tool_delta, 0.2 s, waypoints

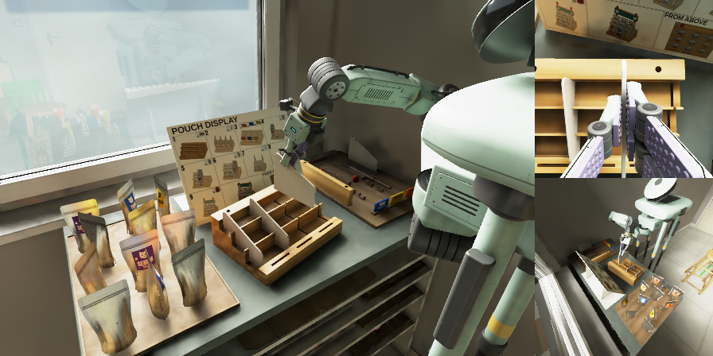R 52 364 773, -30 90 32, 72 0 70, 3. Base. Camera 585, 0 48 88, 100 0 0

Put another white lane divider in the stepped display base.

R497499506501500500497 B500500500
